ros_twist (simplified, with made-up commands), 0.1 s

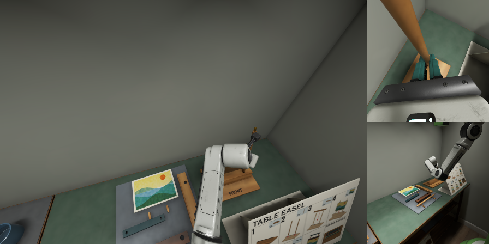R 828 -90 162, 39 -52 -76, -62 -76 20, 13. Base. Camera 522 196 721, 68 0 -73, 1 -100 0

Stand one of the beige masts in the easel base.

twist: {linear: {x: 0.003, y: 0.004, z: -0.023}, angular: {x: 0.00, y: 0.00, z: 0.00}}
gripper: {position: 0.007}
cmd_vel: {linear: {x: 0.000, y: 0.000}, angular: {z: 0.00}}
